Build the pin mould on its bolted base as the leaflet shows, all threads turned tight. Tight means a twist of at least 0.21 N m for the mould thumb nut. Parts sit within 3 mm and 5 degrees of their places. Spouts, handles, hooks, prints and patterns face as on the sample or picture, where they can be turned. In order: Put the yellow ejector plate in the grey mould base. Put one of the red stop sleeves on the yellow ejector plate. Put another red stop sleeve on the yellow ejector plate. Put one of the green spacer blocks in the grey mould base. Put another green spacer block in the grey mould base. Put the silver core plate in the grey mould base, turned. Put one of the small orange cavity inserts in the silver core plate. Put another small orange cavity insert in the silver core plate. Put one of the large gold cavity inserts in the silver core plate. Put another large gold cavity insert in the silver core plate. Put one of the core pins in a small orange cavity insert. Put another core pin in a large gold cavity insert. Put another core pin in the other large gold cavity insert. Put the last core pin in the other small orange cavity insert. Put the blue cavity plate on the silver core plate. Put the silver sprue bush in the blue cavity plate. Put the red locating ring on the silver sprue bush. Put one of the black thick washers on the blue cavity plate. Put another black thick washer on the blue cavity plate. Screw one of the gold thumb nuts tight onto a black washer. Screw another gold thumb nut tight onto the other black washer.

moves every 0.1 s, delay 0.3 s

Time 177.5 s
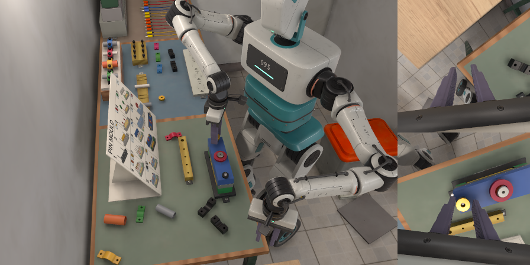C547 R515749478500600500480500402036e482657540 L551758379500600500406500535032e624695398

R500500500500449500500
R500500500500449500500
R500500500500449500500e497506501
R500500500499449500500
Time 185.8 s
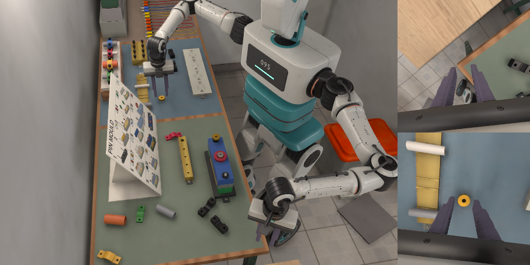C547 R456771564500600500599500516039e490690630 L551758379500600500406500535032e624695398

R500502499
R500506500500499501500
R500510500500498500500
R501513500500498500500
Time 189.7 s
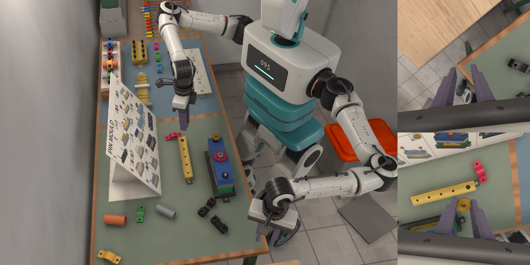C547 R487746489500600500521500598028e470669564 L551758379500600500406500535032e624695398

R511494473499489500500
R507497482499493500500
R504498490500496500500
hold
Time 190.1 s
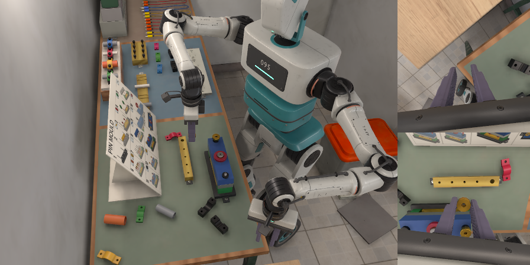C547 R493742472500600500498500600028e475668546 L551758379500600500406500535032e624695398

R500499499
R500500500
hold
B500500501
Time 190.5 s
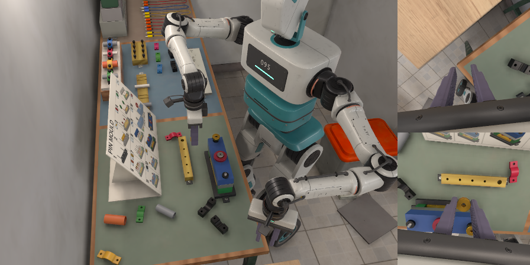C547 R495741468500600500492500600028e477668540 L551758379500600500406500535032e624695398

B500500509
B500500524
R501500499 B500500541
L502500499 B500500554
R501500499 B500500562
B500500565
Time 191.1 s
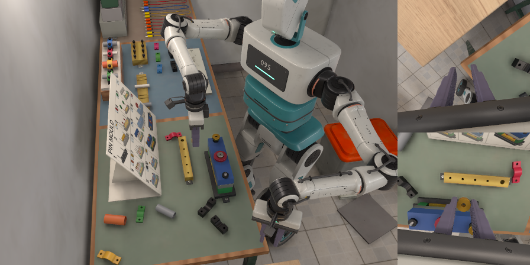C547 R498741463500600500487500599028e477668533 L558758377500600500405500530032e633695400

B500500562
B500500554
B500500541
L499500500500500499500 B500500526
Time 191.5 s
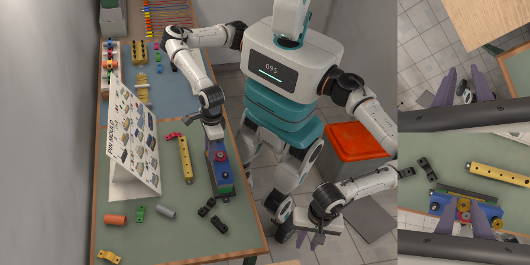C547 R513741447500600500469500595028e479669511 L589758374500600500401500511032e658695412

hold
L498500500
R499499501
hold
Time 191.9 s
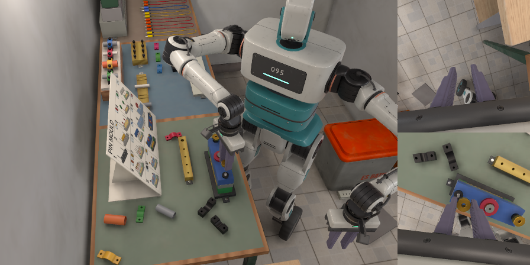C547 R523741439500600500459500591028e481668501 L606758375500600500400500500032e668695418

R500500500
hold
hold
hold
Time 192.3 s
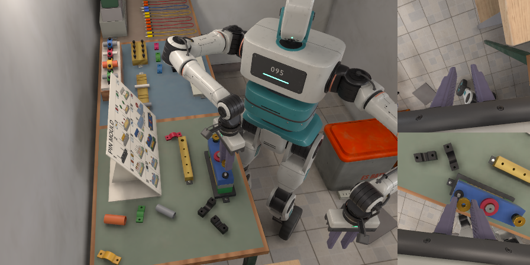C547 R522741440500600500459500591028e481668502 L605758375500600500400500501032e667695418

R500504496
R500508493
R500510492
R500508493
R500505497
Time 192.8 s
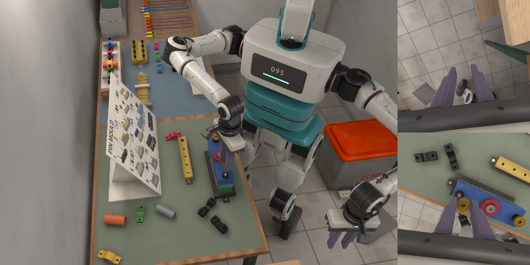C547 R522742439500600500459500591028e481669501 L605758375500600500400500500032e667695418

hold
hold
hold
R500503499
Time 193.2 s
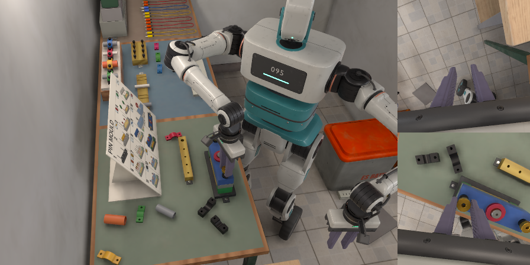C547 R523745436500600500458500591028e482671499 L605758375500600500400500500032e667695418

R500506499
R500508500
R500507500
R500504500
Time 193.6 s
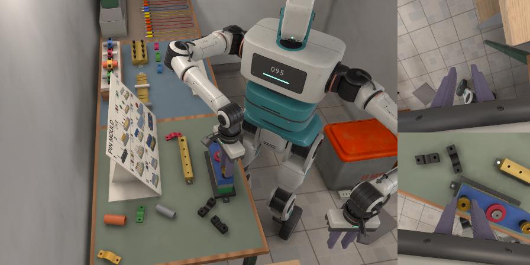C547 R522746436500600500459500591028e482671499 L605758375500600500400500500032e667695418

R500502500
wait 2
R500502500500521500500
R500502500500543500500
R500502500500550500500
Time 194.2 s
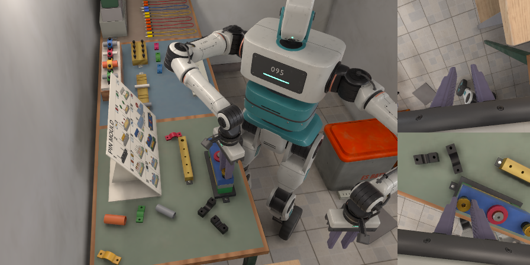C547 R523748436500600500459500591028e482673499 L605758375500600500400500500032e667695418

R500502500500551500500e503491501
R500502500500551500500
R500502500500551500500
R500502500500551500500
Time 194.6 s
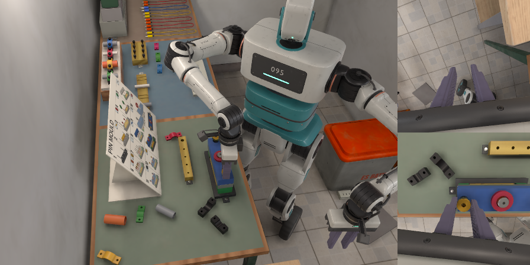C547 R523748436500600500508500600028e482671499 L605758375500600500400500500032e667695418

R500502500500551500500
R500501500500551500500
R500501500500552500500e506488500
R500501500500551500500
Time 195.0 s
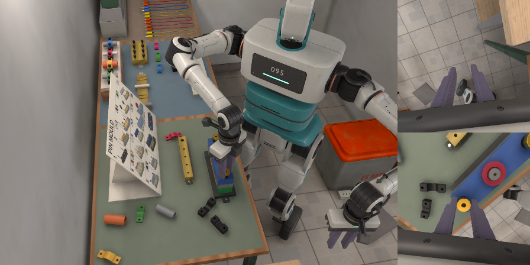C547 R523748436500600500582500558028e484667499 L605758375500600500400500500032e667695418

R500501500500550500500
R500501500500551500500
R500501500500551500500
R500501500500550500500
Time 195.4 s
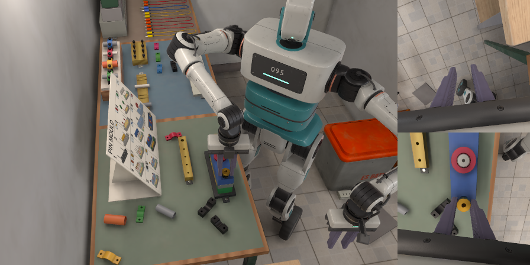C547 R523748436500600500600500493028e486663499 L605758375500600500400500500032e667695418

R500501500500550500500
R500501500500551500500e510488500
R500501500500551500500
R500501500500550500500
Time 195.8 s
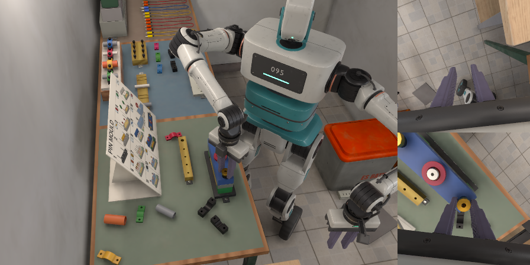C547 R523748436500600500566500425028e488659499 L605758375500600500400500500032e667695418

R500500500500550500500
R500500500500551500500
R500500500500547500500
R500500500500529500500
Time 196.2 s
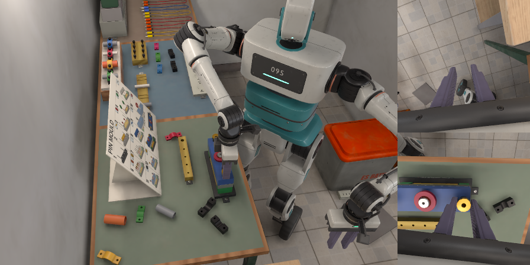C547 R523748436500600500494500400028e493654500 L605758375500600500400500500032e667695418

hold
hold
hold
R500500500500500500510
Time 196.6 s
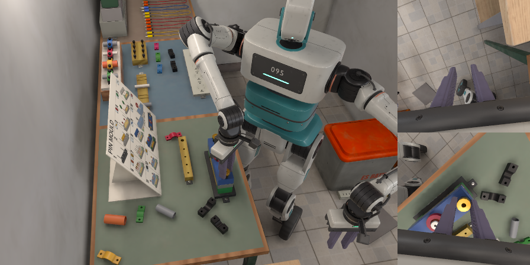C547 R523748436500600500436500423028e497650500 L605758375500600500400500500032e667695418

R500500500500500500508
hold
hold
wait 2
R500500500500488500500
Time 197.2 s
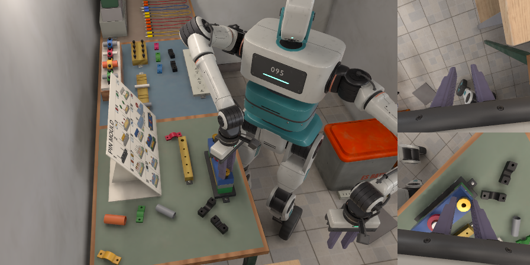C547 R523748436500600500435500424038e497650500 L605758375500600500400500500032e667695418

R500500500500467500500
R500500500500452500500
R500500500500448500500
R500500500500448500500e491509500
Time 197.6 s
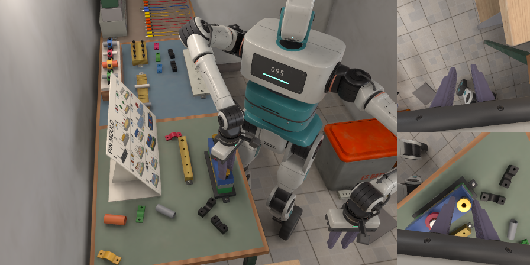C547 R523748436500600500455500411036e495652500 L605758375500600500400500500032e667695418

R500501500500448500500
R500500500500448500500
R499500500500448500500
R499500500500448500500
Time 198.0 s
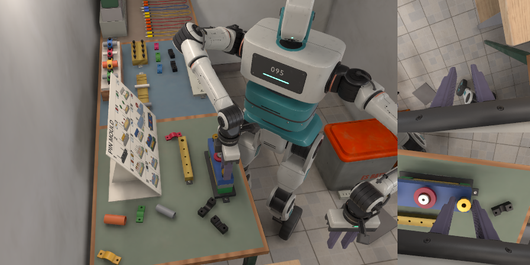C547 R523748436500600500523500403036e491655499 L605758375500600500400500500032e667695418

R500500500500448500500
R500500499500448500500
R500501500500447500500e496508499
R500500500500447500500
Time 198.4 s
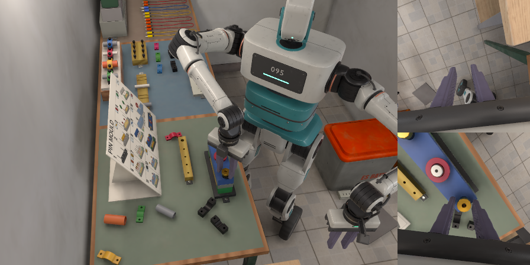C547 R522748436500600500586500449036e487661499 L605758375500600500400500500032e667695418

R500500500500448500500
R501500500500448499500
R500500500500448500500
R500500500500448500500
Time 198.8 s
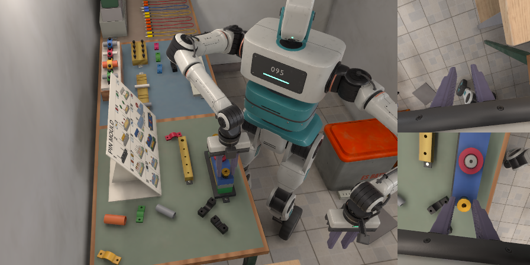C547 R522748436500600500596500527036e485665499 L605758375500600500400500500032e667695418

R500500500500448500500e498505500
R500500500500448500500
R500500500500448500500
R500501500500448500500
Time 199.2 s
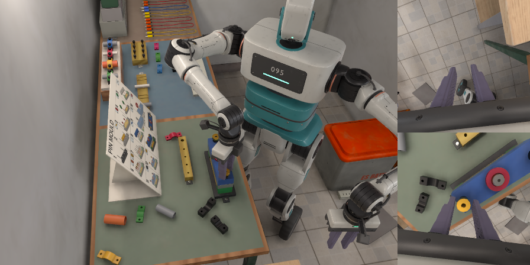C547 R523749436500600500547500588036e483669499 L605758375500600500400500500032e667695418

R500500500500447500500
R500500500500447500500
R500500500500448500500
R500500500500448500500e500503499
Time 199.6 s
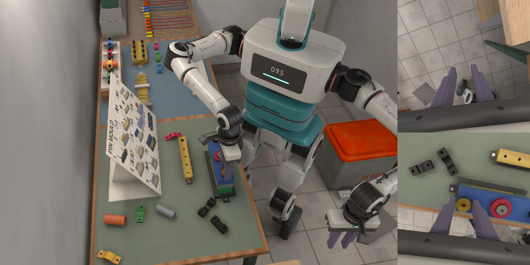C547 R523749436500600500469500595036e482672499 L605758375500600500400500500032e667695418

R500501500500448500500
R500500500500460500500
R500500500500481500500
hold
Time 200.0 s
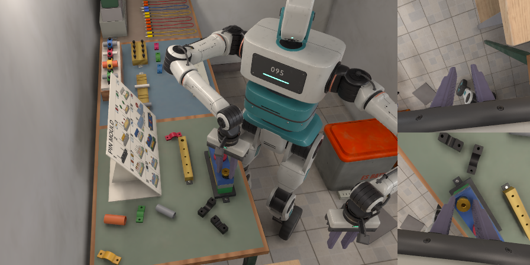C547 R522749436500600500410500543036e481675499 L605758375500600500400500500032e667695418

hold
R500500500500500501464
hold
hold
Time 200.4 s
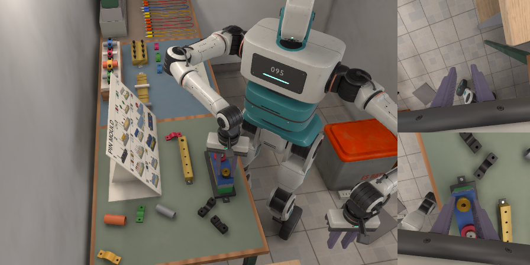C547 R522749436501600500402501518036e481676499 L605758375500600500400500500032e667695418

hold
hold
hold
R500500500500512500500
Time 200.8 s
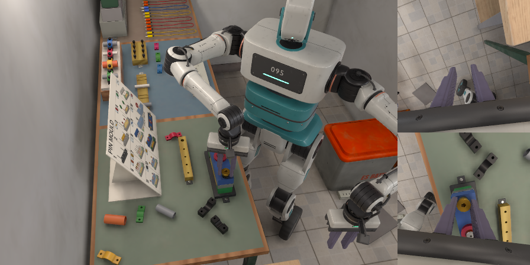C547 R523749436500600500402500518028e481676498 L605758375500600500400500500032e667695418

R500500500500533500500
R500500500500546500500
R500500500500549500500
R500500500500550500500e502491501
R500500500500551500500
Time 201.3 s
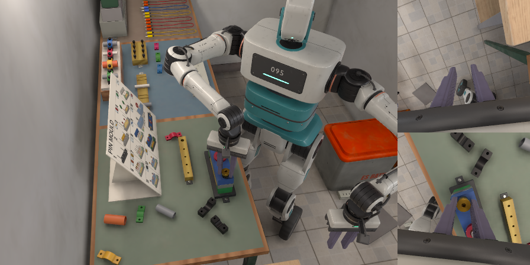C547 R523749436500600500409500540028e481676498 L605758375500600500400500500032e667695418

R500500500500551500500
R500500500500550500500
R500500500500550500500
R500500500500551500500
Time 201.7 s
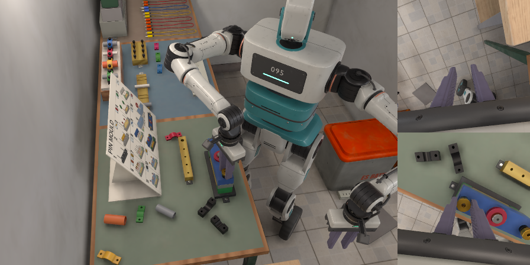C547 R523749436500600500462500593028e482673499 L605758375500600500400500500032e667695418

R500500500500551500500e503490501
R500500500500550500500
R500500500500550500500
R500500500500550500500
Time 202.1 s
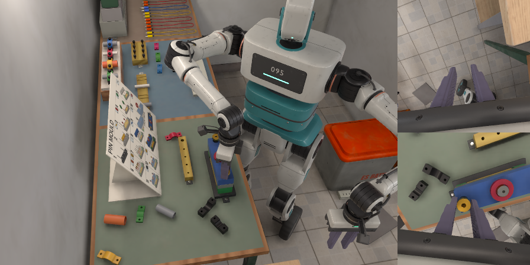C547 R523749436500600500538500592028e483670499 L605758375500600500400500500032e667695418

R500500500500550500500
R500500500500551500500
R500500500500551500500e506488501
R500500500500550500500
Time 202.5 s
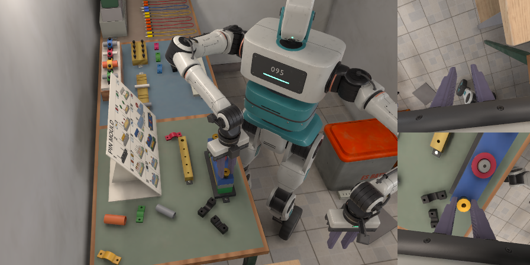C547 R523749436500600500592500540028e484667499 L605758375500600500400500500032e667695418

R500500500500550500500
R500500500500551500500
R500500500500551500500
R500500500500550500500
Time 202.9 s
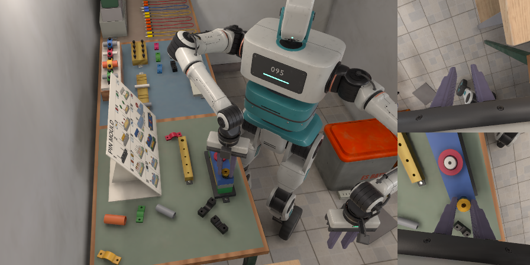C547 R523749436500600500593500464028e487662499 L605758375500600500400500500032e667695418

R500500500500550500500
R500500500500550500500e511487500
R500500500500550500500
R500500500500551500500
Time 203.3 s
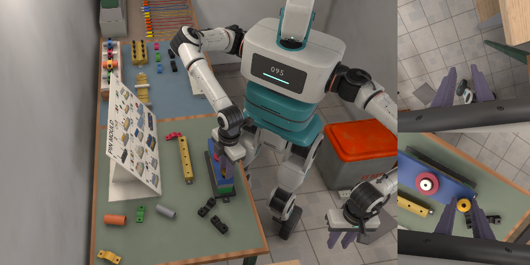C547 R523749436500600500541500409028e489658499 L605758375500600500400500500032e667695418

R500500500500551500500
R500500500500550500500
R500500500500538500500
R500500500500518500500
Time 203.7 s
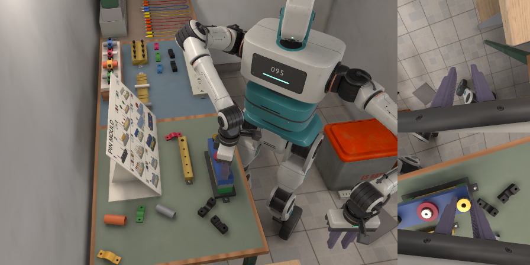C547 R523749436500600500465500406028e494653500 L605758375500600500400500500032e667695418

hold
hold
R500500500500500500510
R500500500500500500508
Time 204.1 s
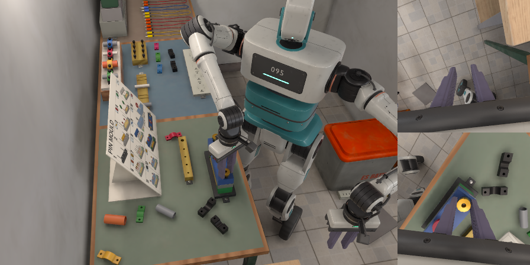C547 R523749436500600500422500438028e498649500 L605758375500600500400500500032e667695418

hold
hold
R500500500500496500500
R500500500500477500500
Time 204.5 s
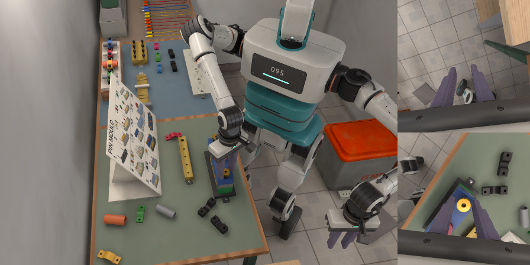C547 R523749436500600500421500438038e498649500 L605758375500600500400500500032e667695418

R500500500500457500500
R500500500500448500500
R500500500500447500500
R500500500500447500500
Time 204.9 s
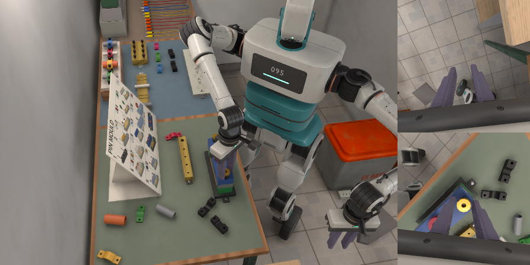C547 R523749436500600500439500421036e497650500 L605758375500600500400500500032e667695418

R500500500500447500500
R500500500500447500500
R500500500500447500500
R500500500500446500500e495508499
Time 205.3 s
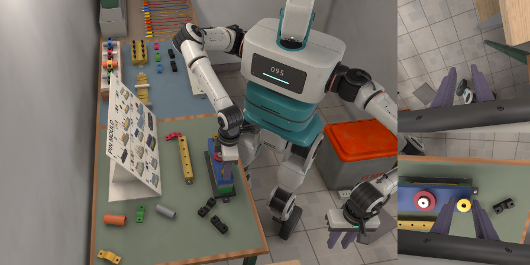C547 R523749436500600500516500401036e491656499 L605758375500600500400500500032e667695418

R500500500500446500500
R500500500500447500500
R500501500500447500500
R500500499500447500500
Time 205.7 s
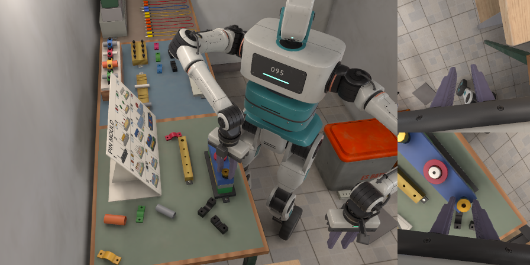C547 R523749436500600500583500445036e488661499 L605758375500600500400500500032e667695418

R500500500500447500500
R500500500500447500500
R500500501500446500500e497506500
R500500500500446500500
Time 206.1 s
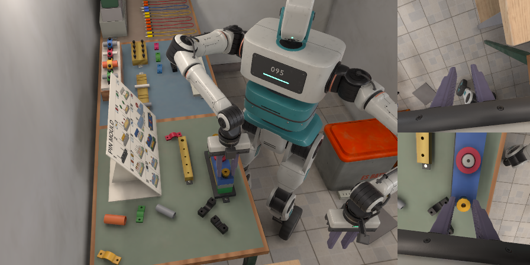C547 R523749436500600500597500523036e485666499 L605758375500600500400500500032e667695418

R500500500500447500500
R500500500500447500500
R500500500500446500500
R500501500500446500500
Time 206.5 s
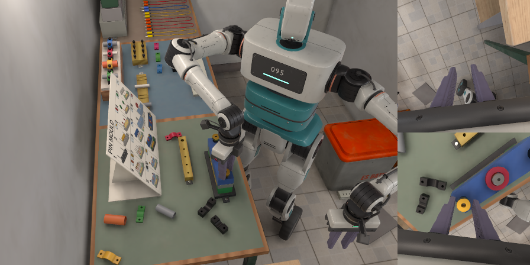C547 R523749436499600500549500587036e483669499 L605758375500600500400500500032e667695418

R500501500500447500500e499505499
R500500500501447500500
R500499500500447500500
R500500500500447500500
